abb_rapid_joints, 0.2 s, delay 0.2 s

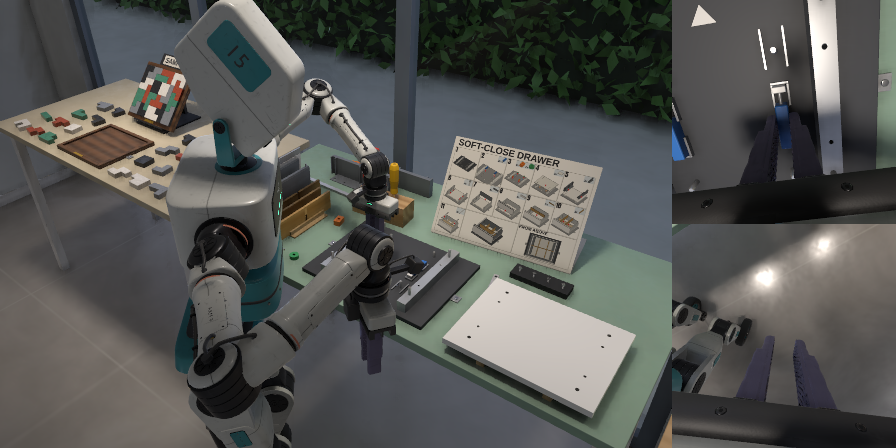R joints 114 82 -92 123 -75 106 29, 330 -361 213, 0 0 -100, 25 -97 0, 25. L joints 105 57 -121 120 87 -70 111, 382 256 29, 0 0 -100, -76 65 0, 15. Torso joints 397. Base. Camera 283 -1117 1027, -1 83 -56, 100 -2 -4
T_ROB_R: MoveAbsJ [113.9,81.7,-91.6,123.4,-74.9,106.2,29.5], vmax, fine, tool0;
T_ROB_R: g_MoveTo 24.8;
T_ROB_L: MoveAbsJ [104.6,57.4,-121.4,120.2,87.3,-69.6,110.8], vmax, fine, tool0;
T_ROB_L: g_MoveTo 14.8;
Set_torso [397.0];
Set_base [0.0,0.0,0.0];

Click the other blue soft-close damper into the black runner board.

T_ROB_R: MoveAbsJ [113.8,81.5,-91.7,123.3,-74.9,106.1,29.4], vmax, fine, tool0;
T_ROB_L: MoveAbsJ [103.2,57.1,-121.8,119.7,86.0,-68.5,111.0], vmax, fine, tool0;
T_ROB_L: g_MoveTo 0.2;
